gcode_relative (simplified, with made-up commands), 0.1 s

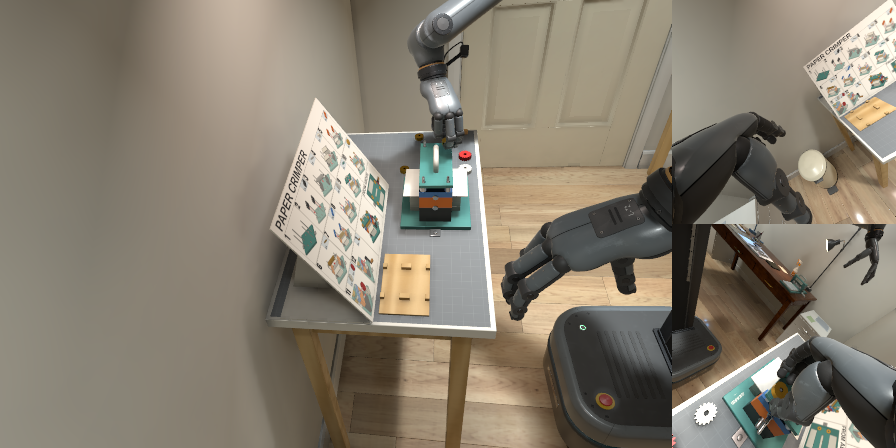R 567 -171 948, 0 4 -100, -27 96 4, 30, tips 17 23 123, 26 70 124, 6 69 124, -13 40 66. L 479 426 1159, 0 0 -100, -100 -1 0, 96, tips 17 13 122, 29 -106 123, 6 -107 125, -18 -107 121. Base. Camera 643 778 1609, 17 -70 -69, -99 -10 -14

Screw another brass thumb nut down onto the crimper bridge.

T1 G91 G1 X0.3 Y-0.7 Z-0.6 A-0.2 B-0.1 C10.7 S29.9
